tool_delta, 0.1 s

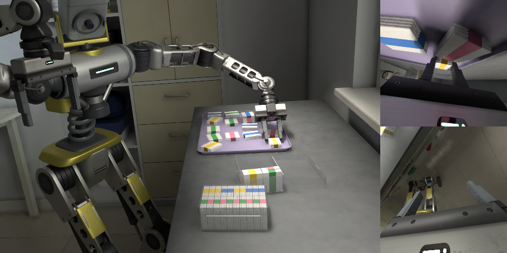R -312 210 770, 0 100 0, -57 0 -82, 110. L 252 496 1242, -3 71 -71, 100 0 -5, 38. Base. Camera 518, -3 33 94, 100 8 0

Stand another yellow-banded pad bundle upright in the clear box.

R500500500 L492499493500500500499 B500500500
